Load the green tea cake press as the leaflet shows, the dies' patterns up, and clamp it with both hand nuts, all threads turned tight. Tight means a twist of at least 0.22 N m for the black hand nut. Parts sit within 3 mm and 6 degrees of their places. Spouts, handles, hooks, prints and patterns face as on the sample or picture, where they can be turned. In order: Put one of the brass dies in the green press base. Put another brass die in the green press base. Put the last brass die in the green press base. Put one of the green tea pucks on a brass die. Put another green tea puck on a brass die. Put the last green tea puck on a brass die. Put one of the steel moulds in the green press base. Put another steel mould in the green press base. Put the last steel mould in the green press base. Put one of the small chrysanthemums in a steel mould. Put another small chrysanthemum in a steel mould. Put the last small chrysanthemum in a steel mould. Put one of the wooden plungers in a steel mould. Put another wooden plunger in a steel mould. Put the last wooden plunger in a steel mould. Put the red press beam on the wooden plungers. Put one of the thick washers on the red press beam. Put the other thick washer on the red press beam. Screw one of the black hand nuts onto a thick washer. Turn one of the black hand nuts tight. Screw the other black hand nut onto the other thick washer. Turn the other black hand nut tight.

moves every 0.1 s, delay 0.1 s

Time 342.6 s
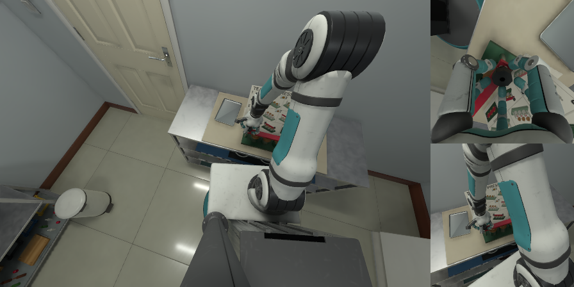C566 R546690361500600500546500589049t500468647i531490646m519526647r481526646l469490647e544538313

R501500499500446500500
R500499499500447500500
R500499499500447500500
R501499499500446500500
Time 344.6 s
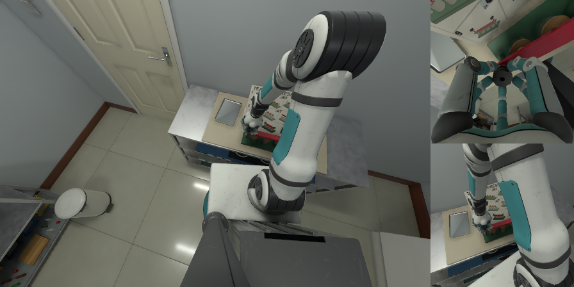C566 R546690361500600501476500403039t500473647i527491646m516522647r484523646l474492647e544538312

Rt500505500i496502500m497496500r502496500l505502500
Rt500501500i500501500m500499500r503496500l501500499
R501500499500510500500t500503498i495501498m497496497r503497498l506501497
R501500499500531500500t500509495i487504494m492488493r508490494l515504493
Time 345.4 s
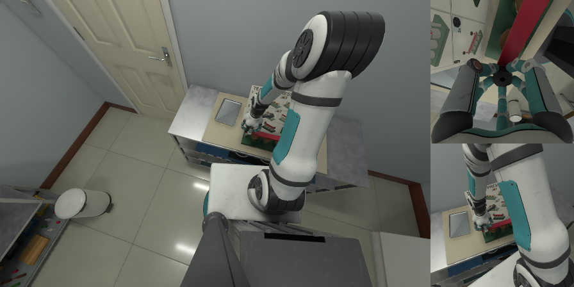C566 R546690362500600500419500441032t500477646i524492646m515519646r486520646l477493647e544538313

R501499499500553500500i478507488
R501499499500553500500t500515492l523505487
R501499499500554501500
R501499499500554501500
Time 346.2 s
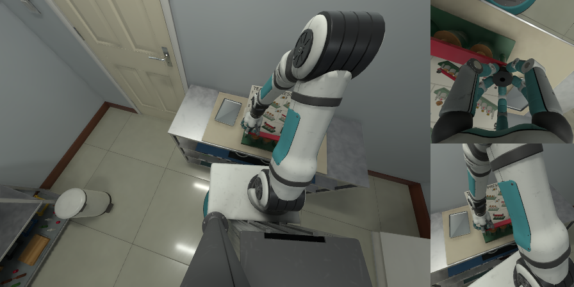C566 R546691361500600500452500587032t500477646i524493646m515519646r486520646l477494646e544538313

R501499499500553500500
R501499499500553500500m485483488l523504487
R501499499500554501500
R501499499500554501500
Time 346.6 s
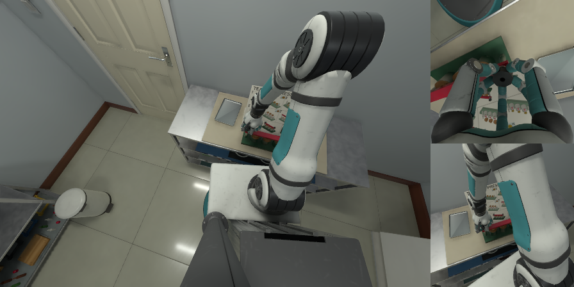C566 R546691361500600500528500596032t500477646i524493646m515519646r486519646l477493646e544538313

R501499499500554500500
R501499499500554500500
R501499499500554500500
R501499499500553500500
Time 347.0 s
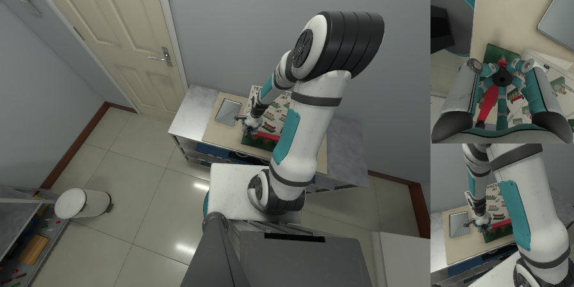C566 R546691361500600500589500546032t500477646i524493646m514519646r486519646l477493646e544538313

R501499499501553500500
R501499499501554500500
R501499499500554500500
R501499499500554501500
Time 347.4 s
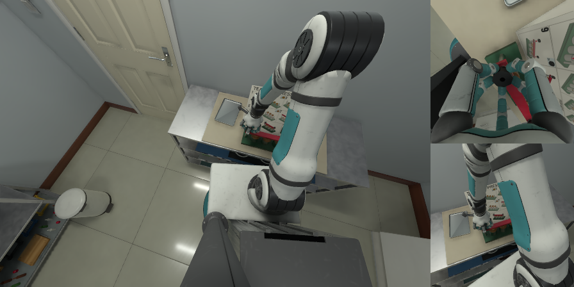C566 R546691361500600500595500469032t500477646i524493646m514519646r486519646l477493646e544538313

R501499499500554500500
R501499499500553500500i478506488m485483488r512483488l523503487
R501499499500553500500
R501499499500550500500t500512495i483505492m488487492r510487492l518503492
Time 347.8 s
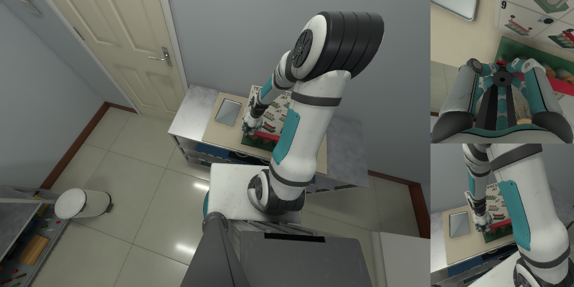C566 R546691361500600500554500416032t500477646i524493646m514519646r486519646l477493646e544538313

R501499499500531500500t500504499i494502498m496495498r504496498l506501498
Rt500500499i501500500m501500500r500501500l500501500
Rt500500499l500500499
R501499499500495500500t500501499i499501499m499499499r501499499l502500499
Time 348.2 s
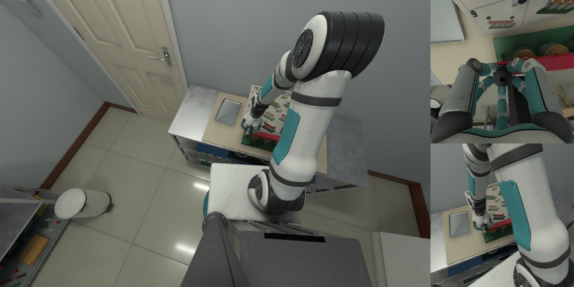C566 R546691361500600500519500402035t500475646i526492647m515521647r484521646l475493647e544538313

R501499499500477500500m499499500r501499500l502500500
R501499499500458500500t500499500i501500500m500501500r500501500l499500500
R501499499500448500500t500496500i504498500m503504500r498504500l496499500
R501500499501446500500t500495500i505498500m503504499r498504499l495499499
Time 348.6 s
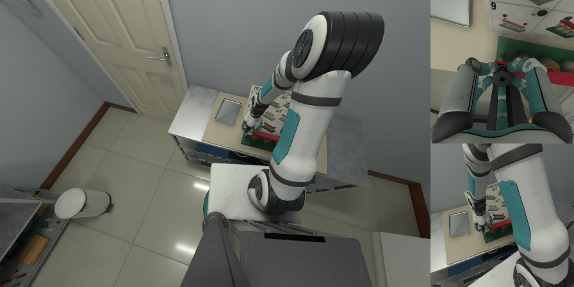C566 R546691361500600500558500418037t500474646i526493646m515521647r484521646l475492647e544538313

R501500499501447500500i503498499m502503499r498504499l497499499
R501499499500447500500i500499500m501501500r499501500l498499500
R501499499500447500500
R501499499500447500500i500500501r500500501
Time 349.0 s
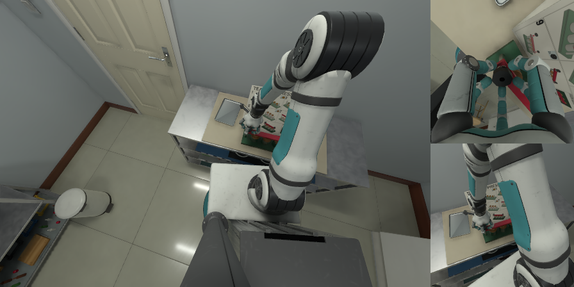C566 R546691361500600500600500494045t500470646i529490646m518525646r482525646l471491647e544538313

R501499499500446500500
R501499499500446500500t500499500
R501499499500447500500
R501499499500447500500
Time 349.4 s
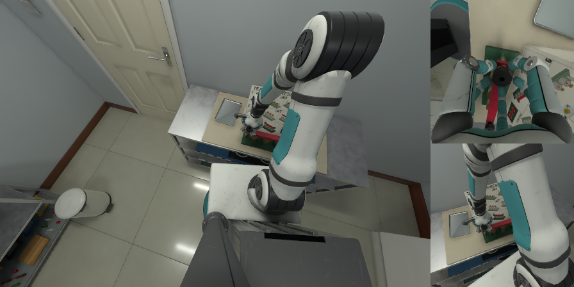C566 R546691361500600500575500567045t500469646i530490647m518525646r482525647l471491647e544538313

R501499499500447500500
R501500499500447500500
R500500499500447500500
R500499499500447500500
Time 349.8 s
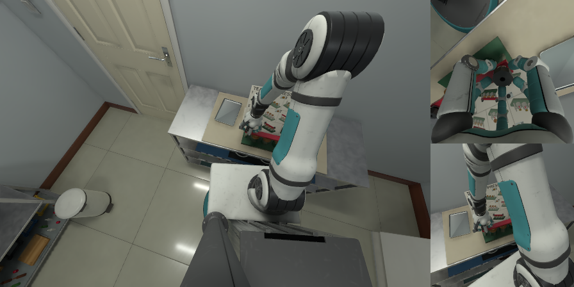C566 R546691361500600500515500599046t500469646i530490647m518525646r482525647l471491647e544538313

R501499499501446500500
R501499499501446500500
R501499499500447500500
R501499499500447500500
